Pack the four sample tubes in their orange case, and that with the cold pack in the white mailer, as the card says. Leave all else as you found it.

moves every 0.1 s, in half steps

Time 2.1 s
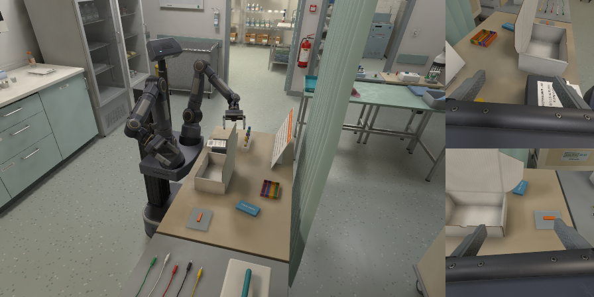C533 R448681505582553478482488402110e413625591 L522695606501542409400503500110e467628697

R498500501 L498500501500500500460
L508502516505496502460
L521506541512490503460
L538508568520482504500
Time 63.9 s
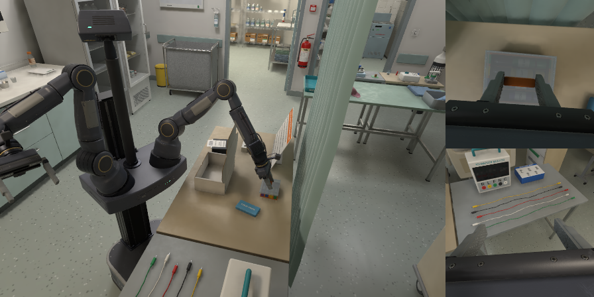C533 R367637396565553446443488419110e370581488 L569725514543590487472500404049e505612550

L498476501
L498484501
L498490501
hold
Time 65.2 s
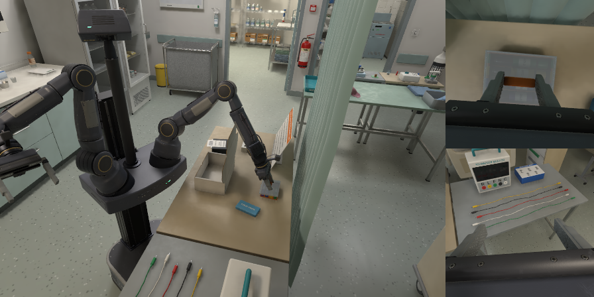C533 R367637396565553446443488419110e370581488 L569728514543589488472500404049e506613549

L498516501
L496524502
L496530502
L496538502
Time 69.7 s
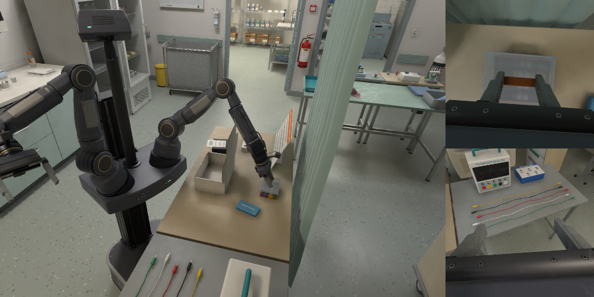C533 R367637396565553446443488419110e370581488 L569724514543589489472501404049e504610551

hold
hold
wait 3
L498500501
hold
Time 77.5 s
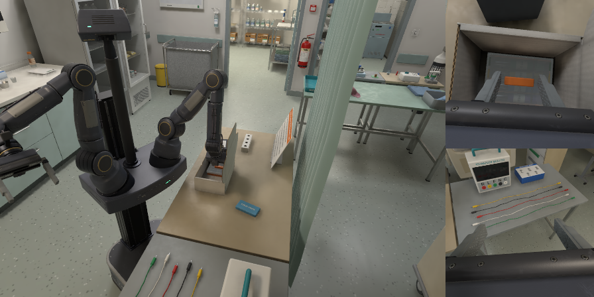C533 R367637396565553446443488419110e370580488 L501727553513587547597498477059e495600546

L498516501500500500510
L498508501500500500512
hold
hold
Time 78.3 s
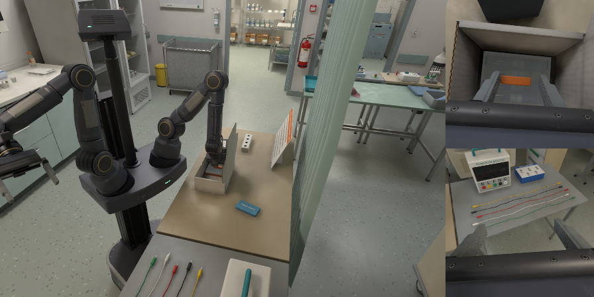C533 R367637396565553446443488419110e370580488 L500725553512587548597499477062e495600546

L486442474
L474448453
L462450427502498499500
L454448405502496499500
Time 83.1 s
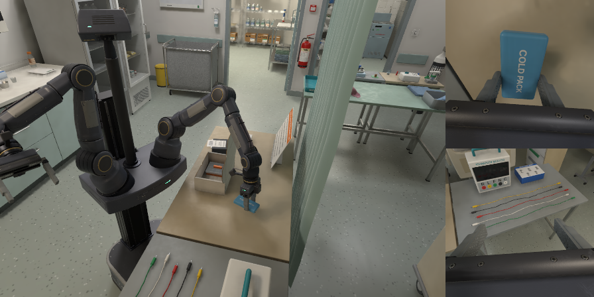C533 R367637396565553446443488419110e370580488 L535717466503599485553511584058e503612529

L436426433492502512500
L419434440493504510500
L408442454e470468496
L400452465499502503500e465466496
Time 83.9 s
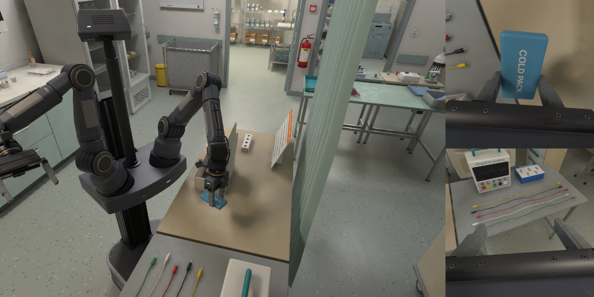C533 R366637396565553446443488419110e370580488 L497698452501599483556513582058e487597526

L468500508504500494500
hold
hold
hold
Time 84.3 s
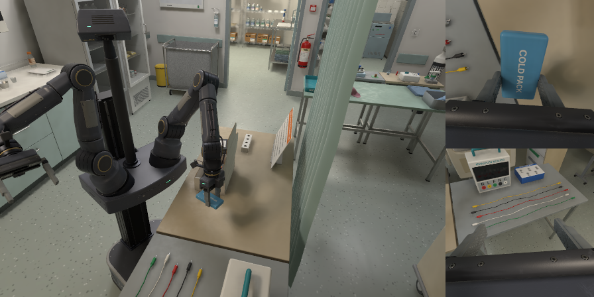C533 R366637395565553446443488419110e370580488 L495698453503599485556511582058e484596525

B499500501
B492499509
B480498524
B467497540
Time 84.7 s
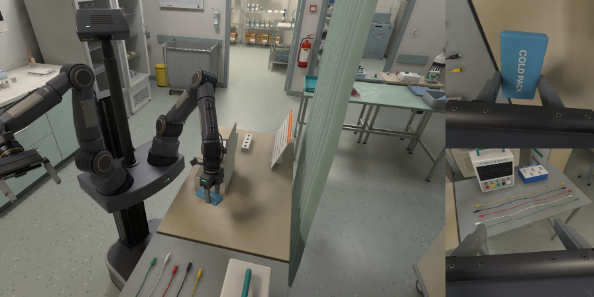C533 R368637397568553450447488416110e368580489 L494699460503599485552511585058e481596530

B455495553
L495496504 B448494561
B444493566
B444493567
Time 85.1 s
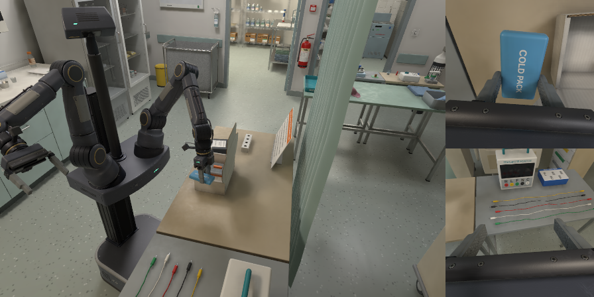C533 R372637408576553463464488408110e356580497 L483698493506599486535511593058e459596558

B449493562
B459495550
B470497537
B482499522
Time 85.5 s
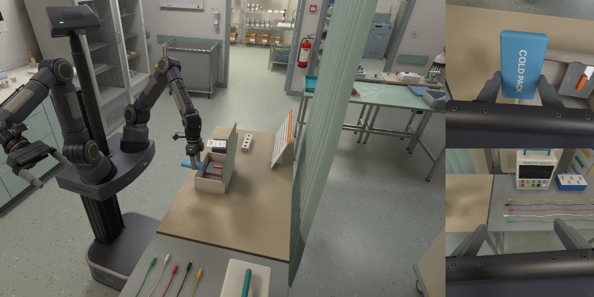C533 R373637415581553474477488403110e344580502 L472698515508599487522511597058e437596578

hold
hold
hold
hold
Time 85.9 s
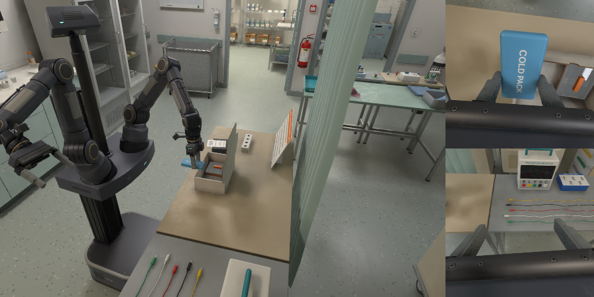C533 R374637415581553474477488403110e343580502 L472699515508599487522511597058e435596579

hold
hold
hold
hold
L520514515506500495500
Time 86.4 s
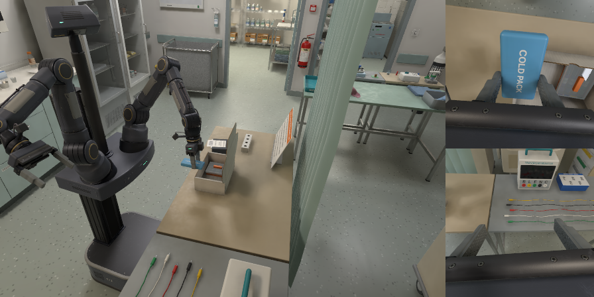C533 R374637415581553474477488403110e343580502 L472698516508599487522511597058e435596579

L547530529511502490500
L580540540511502490500
L602540545509502491500
L595540540506500493500
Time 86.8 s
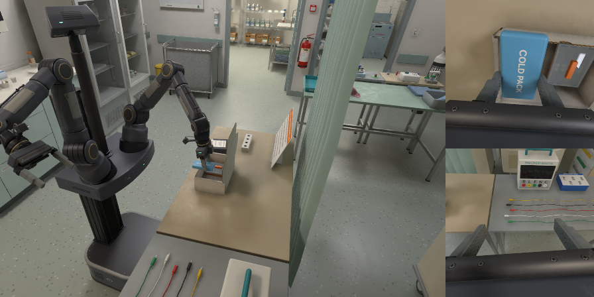C533 R374637415581553474477488403110e343580502 L488707523514599495523502597058e442602576

L570534527503500497500
L537518514501500497500
hold
L498496501
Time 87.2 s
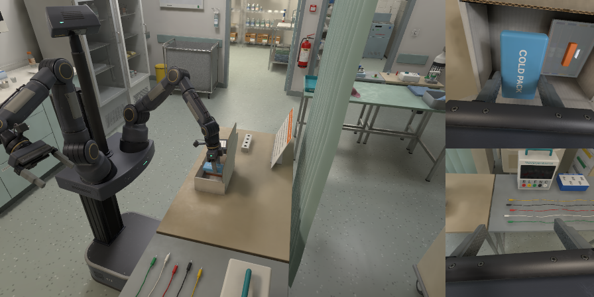C533 R374637415581553474477488403110e343580502 L498712527516599496523500597058e446607575

hold
L498504501500500500510
L499532503501500502500
L500560504
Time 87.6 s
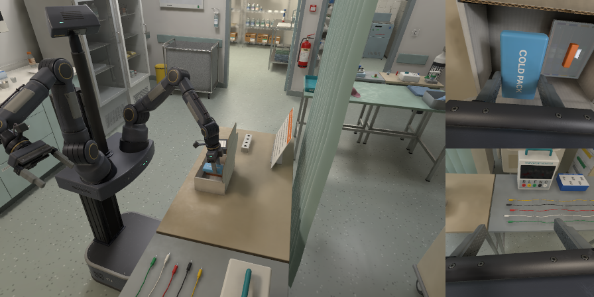C533 R374637415581553474477488403110e343580502 L498715527516599496523500597061e447608574

L502576504503500501500
L499578503503500501500
L496564502501500502491
L499540503
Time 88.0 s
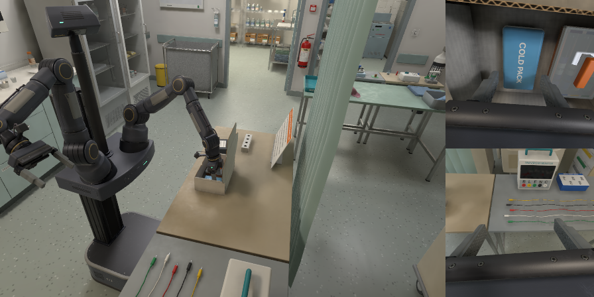C533 R374637415581553474477488403110e343580502 L498731527514599498523499597068e453616569

L498526501
L498516501500500500510
L498508501500500500506
hold
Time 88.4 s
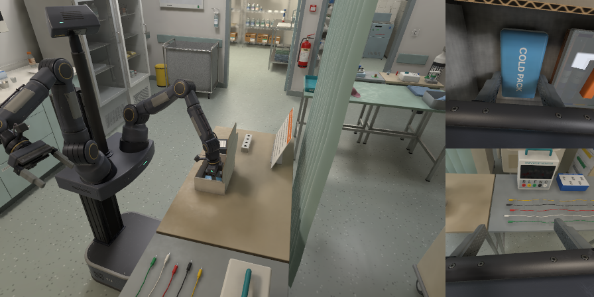C533 R374637415581553474477488403110e343580502 L498735527514599498523499597059e455619568

hold
hold
hold
hold
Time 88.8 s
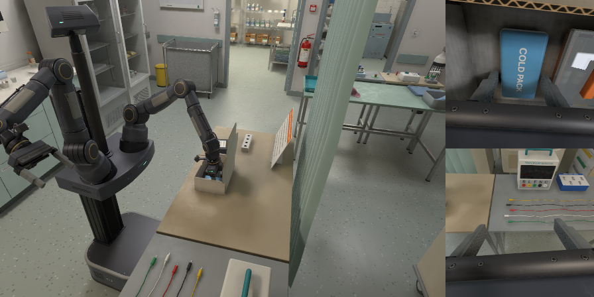C533 R374637415581553474477488403110e343580502 L498735527514599498523499597069e455619568

hold
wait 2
R498498501500500500460 L498474501
R502500504500500500460 L496448502
R515506513499496498460 L493434508505506496500e474458521
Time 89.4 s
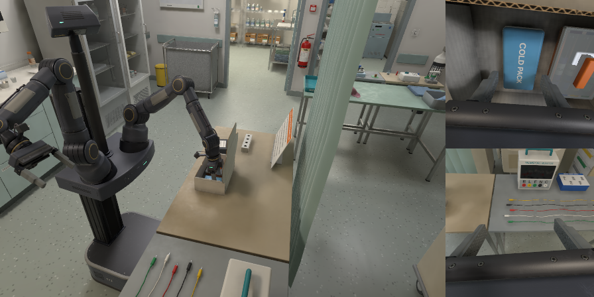C533 R375637415581553475478488403110e343580502 L498728527515599498524499597069e453616570

R536514525496488495500 L488432517509512491464
R568522537490480493460 L481424526518520487500
R592528546489474490460 L475418536526528484500
R605530546487468491460 L473418541527532483500
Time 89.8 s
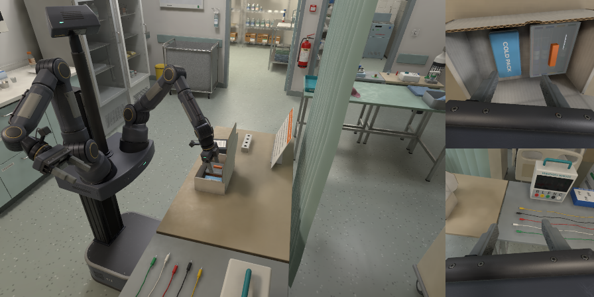C533 R391642423587547485493482402070e339581503 L494711534526596509539482590069e443603572

R614530546485464491462 L474418543528534485500
R614528542483464492500 L475422542530534488500
R615526539481464493500 L477424541531534490500
R616524537482464495500 L480426542530532493500
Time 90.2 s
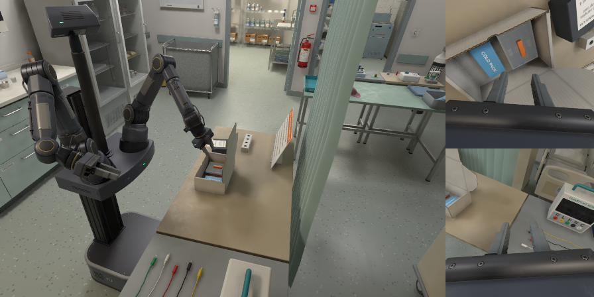C533 R417649432591542504518469407032e334580490 L489694542538590521558459571033e430592577

R614522533483464497500 L483430543527532496500
R616524532483462501500 L486432542525534502500
R614524533482462504500 L492436541524532504500
R616524532483462506500 L497440541523532507500
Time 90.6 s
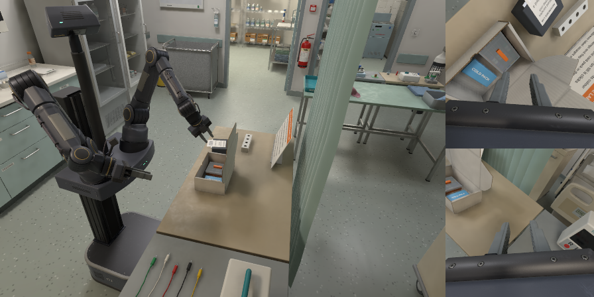C533 R442654439586545524544459420032e339583466 L487679551543586527573449545033e420587586

R614526533485462507500 L504444542521534512500
R612526536487462510500 L512452541516534517500
R611528539489462514500 L518460540511532519500
R609532544492462517500 L530468541506532523500
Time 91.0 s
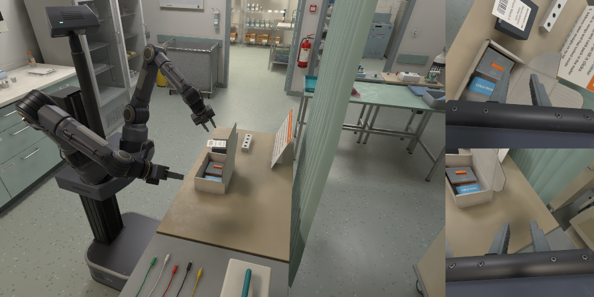C533 R467661446571555543569458440032e355591444 L490670560539588526588456520033e416586594

R602536550498464519500 L540478539504534527500
R599540558502466523500 L552488540498534529500
R592544565505468526500 L561500538492534530500
R581546575510470526500 L569514534487532530500
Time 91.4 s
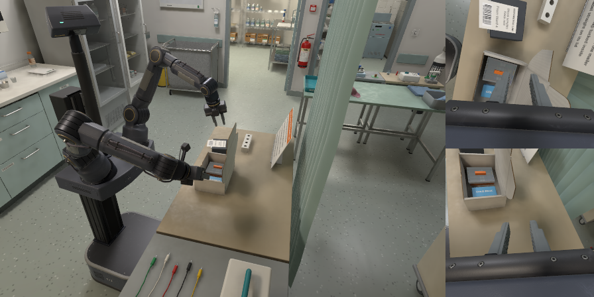C533 R488670459546565561588474460032e384605437 L503668568523596515597477497033e422589596

R569546583514474526500 L576524531486530531500
R559550589518478525500 L581534528482526528500
R550550589518482520500 L581542527480522524500
R536542578514486516500 L564542519484518518500
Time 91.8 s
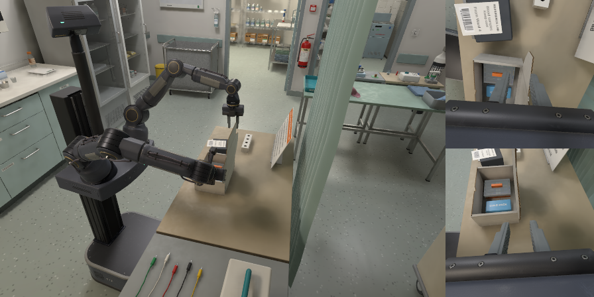C533 R501682479523562575596495474032e410623443 L520677574503600499598497481033e441603596

R521532561510492511500 L545538512490512511500
R506516532 L522520505
R500502509
L497496499
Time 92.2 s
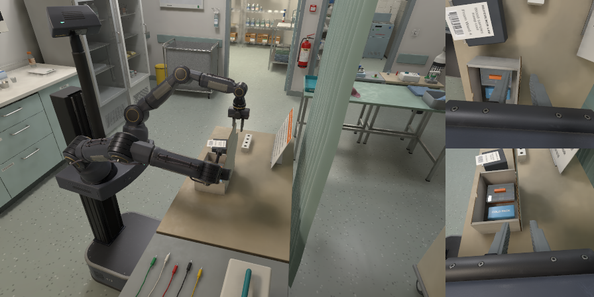C533 R503685485519561577597500476032e416629447 L525681575499600496597500477033e449611596

R497498499502500499500
hold
hold
hold
R496496500
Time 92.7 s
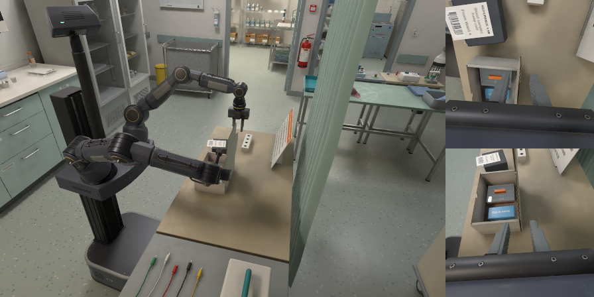C533 R503685485519560577597500476032e416629447 L525681575500600496597499477033e449611596

R495496498 L497496497
hold
L497498499
hold
hold
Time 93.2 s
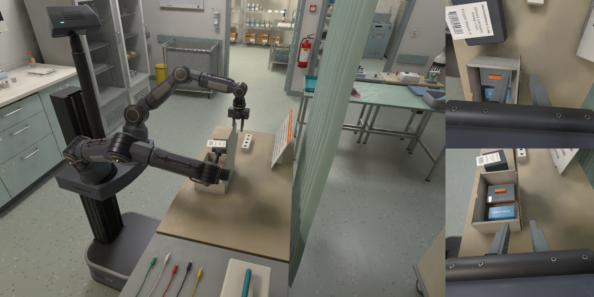C533 R503685484519560577597500476032e416629446 L525681575500600496597499477033e449611595

R500510515 L496518500498502501500
R504522531501498502500 L495538498499502503500
R506530541e518524511 L497550499499502503500
R509530538500500500468e515522509 L497548499500500500468
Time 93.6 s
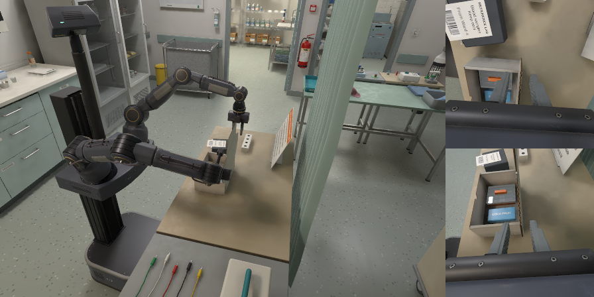C533 R504689490518560578597501477032e418631448 L525688574498600495597501476033e451613596

R504522529 L495536498
R500514520 L495524498500500500500
R500506509 L497510499
R499500503
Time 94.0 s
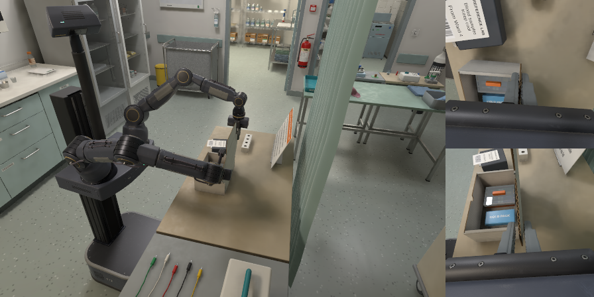C533 R506693495518560578597500477007e420633449 L525694574498600495597501476003e452614596

hold
hold
hold
hold
R492498502500512500500 L491498500500488500500
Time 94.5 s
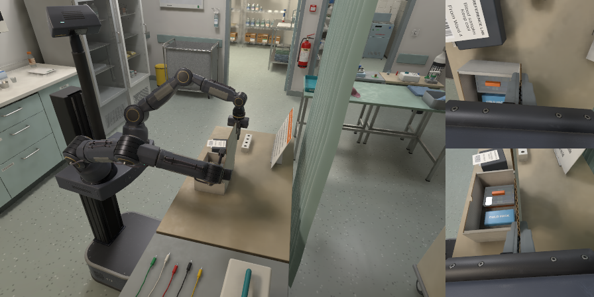C533 R506693495519560577597500475002e419633449 L525694574498600495597500477002e452614596

R486498504500528500500 L483498501500472500500
R480496509500544500500 L474498501500454500500
R477496513500558500500 L469498499500442500500
R474496516500566500500 L464498494501434502500
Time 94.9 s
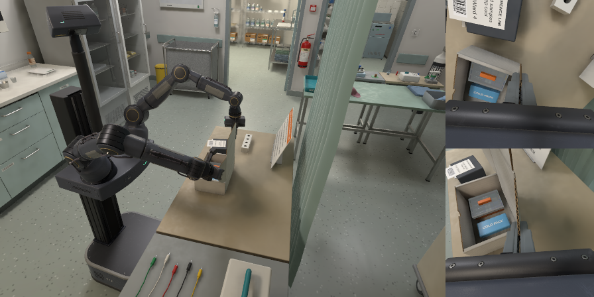C533 R502693497547560565581500442002e409620445 L519694575501600495599500513002e448609597

R476498520501568502500 L465498490501432502500
R480498523501568502500 L465498486501430502500
R483498525500568500500 L467498482501430502500
R487498528500566500500 L470498479501430502500
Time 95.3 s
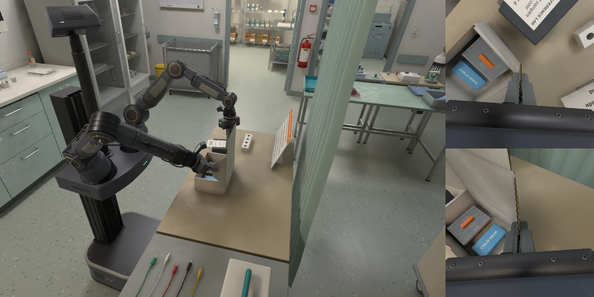C533 R498693501573561532541500409002e402610448 L513694572503600496579501562002e443603594

R489498529500568500500e523482564 L471498476500430500500
R492500530501566497500e536490578 L474500472499432498500
R492502530501564493500 L476502472498434496500
R489504529500560487500 L477504473495438489500
